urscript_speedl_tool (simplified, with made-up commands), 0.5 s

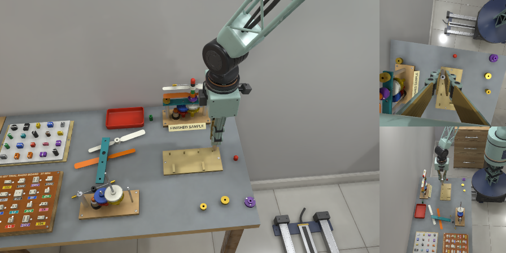R 90 799 608, 0 100 0, 9 0 -100, 13. Base. Camera 879, 0 78 63, 100 -1 0

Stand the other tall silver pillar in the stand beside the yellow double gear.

speedl(in_tool([-0.003, 0.001, -0.054, 0.00, 0.00, 0.00]), a=5)
rq_move(255)
set_base([0.000, 0.000, 0.000])
